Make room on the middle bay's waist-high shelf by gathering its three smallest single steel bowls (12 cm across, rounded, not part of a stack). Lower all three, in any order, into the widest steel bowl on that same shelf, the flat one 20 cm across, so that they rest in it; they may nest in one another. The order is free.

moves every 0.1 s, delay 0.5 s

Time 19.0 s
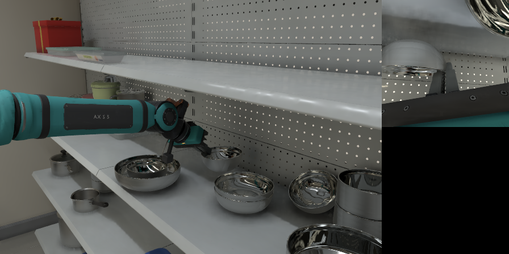C515 R509581503560560553423525559004

R444494496500495501500
R452498496499495501500
R463500497499496501500
R478501498
R489501500500499501500
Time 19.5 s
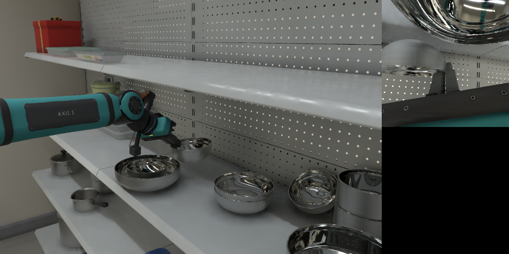C515 R484575501557560556419526553004

hold
R499499500
hold
R498499499
R489501499500499501500
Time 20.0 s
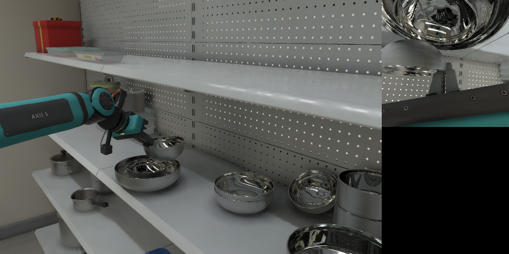C515 R469575500553561558417526549004

R479505498501497501500
R473512497501496503500
R473519496501495504500
R479523497501495505500
R486522498500495505500
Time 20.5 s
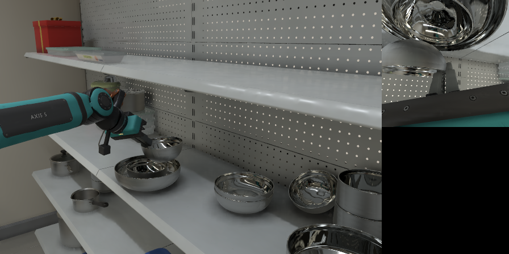C515 R468575500553562559416525549004

R492518499500497504500
R496514499500498503511
R499508499
R500503499500500500500
hold
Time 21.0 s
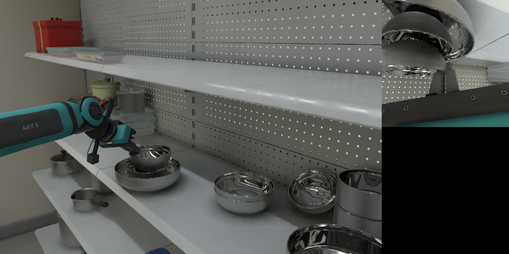C515 R459583499545563563412520543004

hold
hold
hold
hold
hold
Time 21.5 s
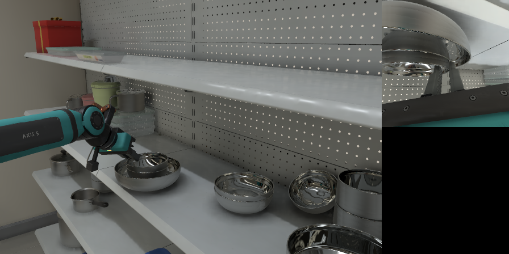C515 R458587498543564563411518542015

R500500501
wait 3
R500495504502502501500
R501490507504505502500
R506484509506508503500
R513480507506510503511
R523480501506511502500
R532482495506512502500
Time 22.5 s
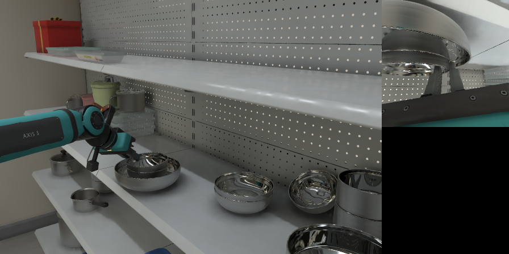C515 R458587499543564564411517543015

R545486488505513501500
R554489483504514501500
R561493478503515500500
R562496476503515500500
R563497475503515499500
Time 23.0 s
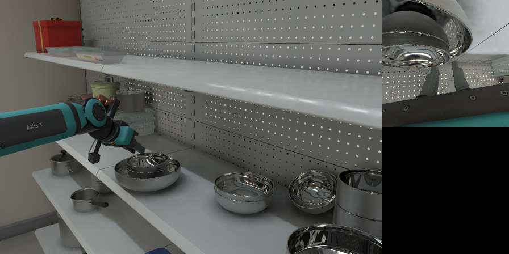C515 R465579501549561562418509556026

R563499475502514500500
R563501474502514500500
R562502473501514500500
R562502473501514500500
R562502474501514500500
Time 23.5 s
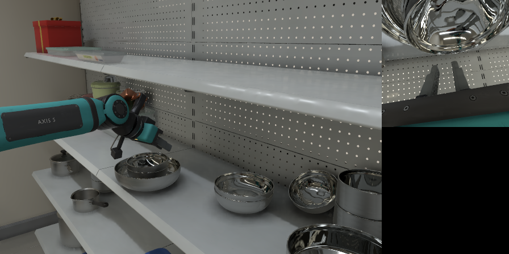C515 R488576493559559555430504571026

R562503474501514500500
R562504474501514500500
R561505474501514501500
R561505474501514501500
R560506475501513501500
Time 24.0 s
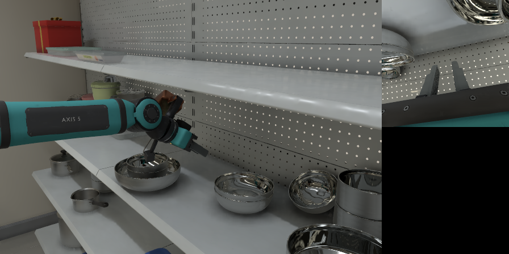C515 R515577483569558544445501584026

R558507477501512501500
R549507481500510501500
R538506486500508501500
R521503492500505501500
R509501496500503500500
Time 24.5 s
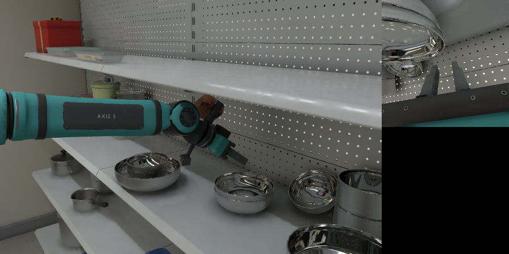C515 R545580471575559529465498594026

hold
hold
hold
R509500497500501500500
R518501494500503500500
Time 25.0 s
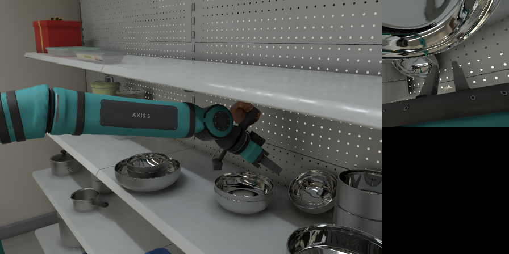C515 R560583466577560522475497597026

R527504492500504501500
R530506493499505501500
R527507495499505502500
R522508499499504503500
R516506501500503504500
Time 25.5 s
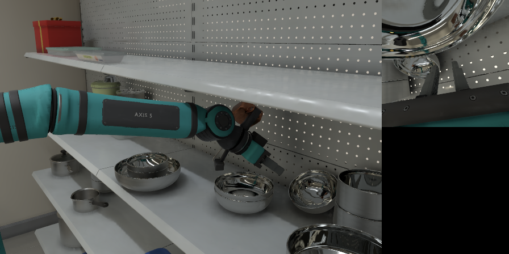C515 R562583465577560520476497597026

R512505502500502503500
R508504501500501502500
R506503501500501501500
hold
hold
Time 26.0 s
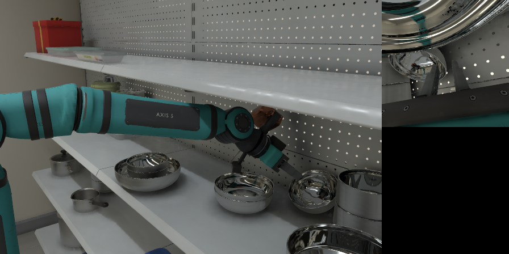C515 R574586463576563515483498599026

hold
R499499500500500500474
hold
hold
hold
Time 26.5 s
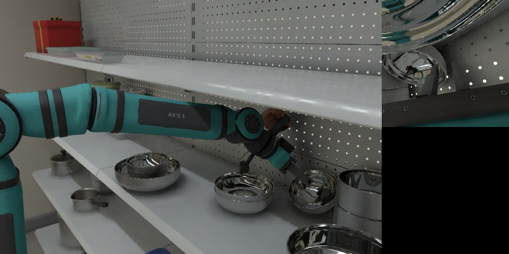C515 R577588464575565513485497599026

R499499500
R496497501499498498500
R492494502498496497500
R487488503496494494500
R481483504494493492500
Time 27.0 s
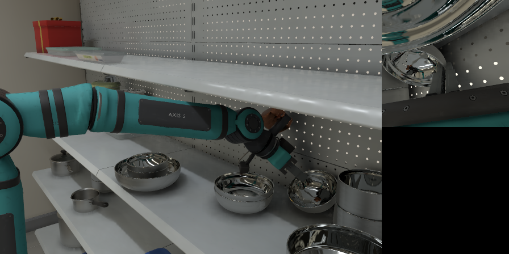C515 R577588464575565513485497599004

R475478506492491490500
R471477508491490490500
R471478507491490491500
R475483506493492493500
R484489504496495496500
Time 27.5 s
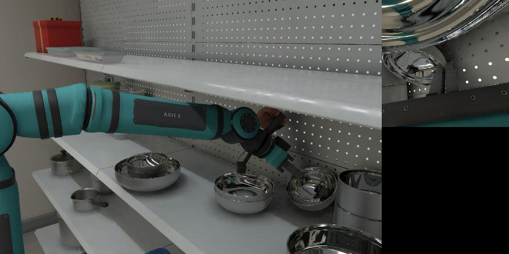C515 R574585465577562515479502598004

hold
hold
hold
hold
hold
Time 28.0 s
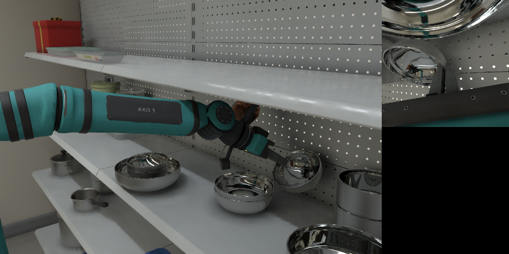C515 R563577468582554519468517593004

hold
hold
R498498499
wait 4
R490494502497497497500
R479489505494494495500
R462485510491490493500
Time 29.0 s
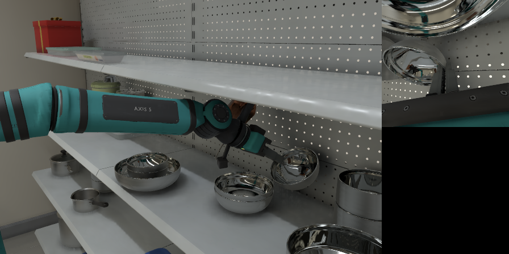C515 R562577468582554519468517593004

R449485513490488494500
R440488515490486495500
R436493515490486496500
R434497516490487498500
R433500516490488499500
R433501516490488500500
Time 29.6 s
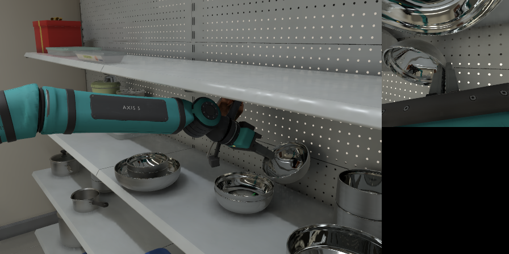C515 R552573471584550522460528588004

R433501516491488501500
R432500517491488503500
R432499517490488504500
R432499516489488505500
R432499516489488505500
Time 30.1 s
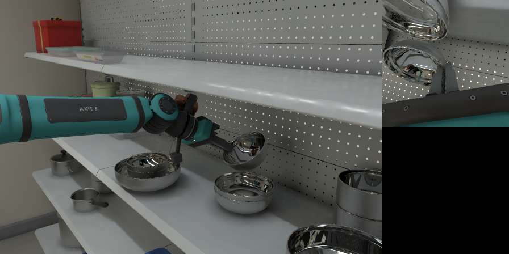C515 R523572478581550530447542573004

R432499516489488506500
R435500516490488507500
R444500513491489508500
R457501511493491508500
R474500507495495506500
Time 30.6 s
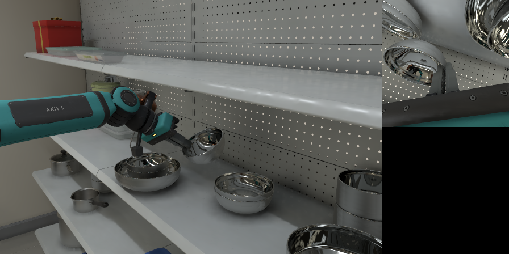C515 R491572485572560535432550554004

R487500504
R496500501
hold
hold
hold
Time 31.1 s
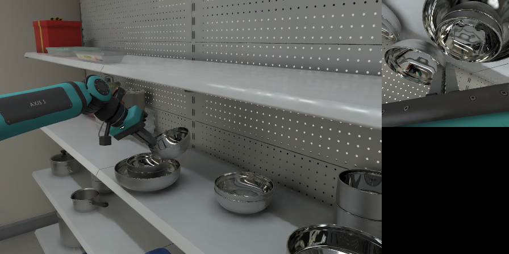C515 R472572490561570537422548539004

hold
R491498501499497500500
R481498503497493502500
R472500504495489505500
R468504505494488509500
R471509504493488512500
R475514503493489514500
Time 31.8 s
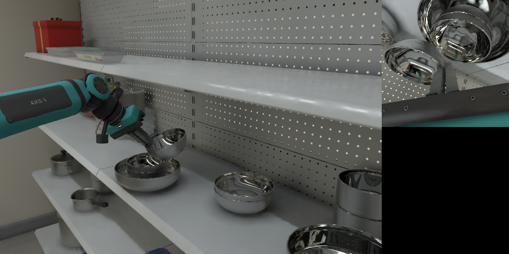C515 R471573491560571536421548538004

R482516502493491513500
R487516501494493511500
R492513500495495509500
R495510499496496507500
R497509499497498505500
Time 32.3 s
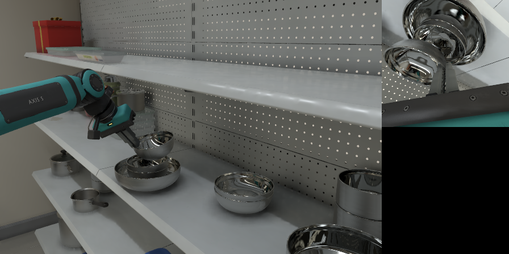C515 R459575492544581539410539520004

R498508499498499503511
R498505499
R499502499
hold
hold
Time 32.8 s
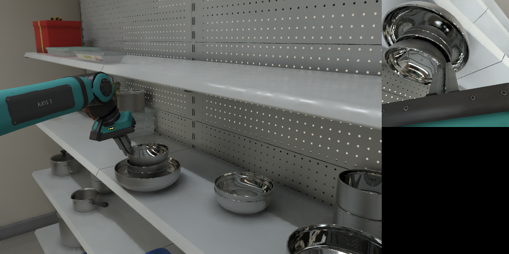C515 R455581493529589535404528510004

hold
R496496497502500498500
R493491494504500496540
R489487489508500494540
R485485484510500492540
R479484479513500490540
R473485475514499488540
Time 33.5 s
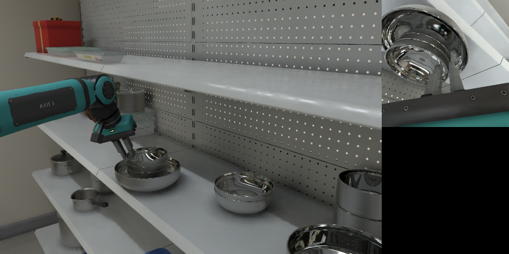C515 R455583492528590535404527509015

R469486472514499489526
R468488471513500490500
R470489473512500491500
R473491475510500492500
R475492478508499494500
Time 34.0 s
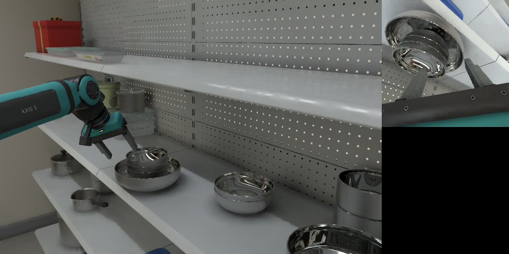C515 R449578487538580546408536514095

R477493481507499495500
R480494484506500496500
R486496489504500497500
R492498495
hold
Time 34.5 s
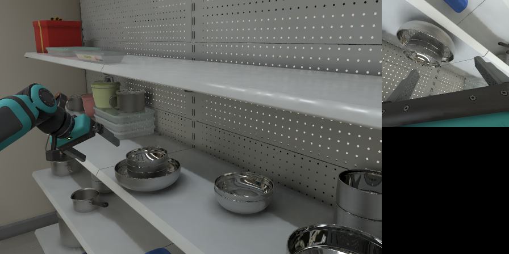C515 R436573474549564559414546521110

hold
hold
hold
hold
hold
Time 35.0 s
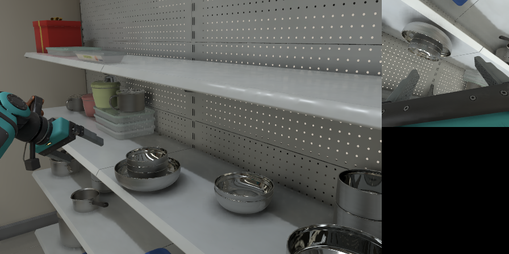C515 R430571469552557564416549524110

R499500501
hold
R499501501
hold
R499500501
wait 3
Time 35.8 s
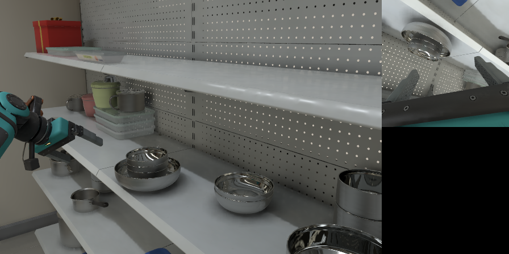C515 R430571469552557564416549524110

hold
hold
hold
hold
hold
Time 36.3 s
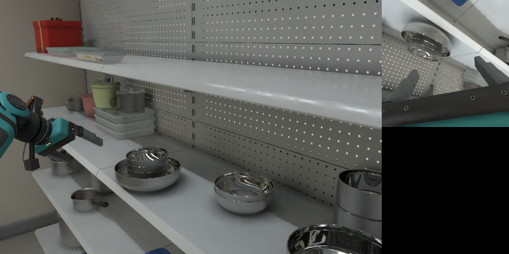C515 R430571469552557564416549524110

hold
hold
hold
hold
hold
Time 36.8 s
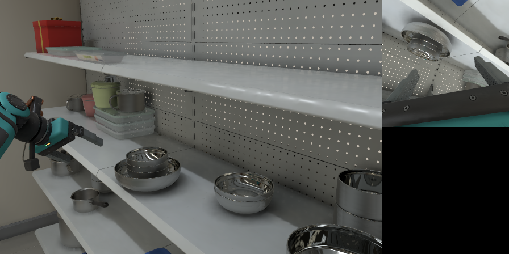C515 R430571469552557564416549524110

done
